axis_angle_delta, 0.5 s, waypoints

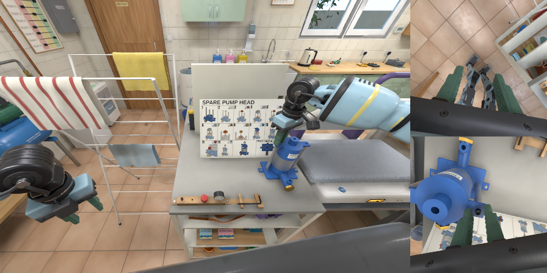R 470 -365 196, 0 0 -100, -34 94 0, 19. L 319 297 141, 1 -1 -100, 48 -88 1, 48. Base. Head -8 40. Camera 103 -13 567, 76 -11 -64, -15 -99 0

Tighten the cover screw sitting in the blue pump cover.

right position: 0.0 0.0 0.0; rotation: 0.00 0.00 -1.00 8.3; gripper: 0.0
left position: 0.0 0.0 -0.1
base: 0.0 0.0 0.0
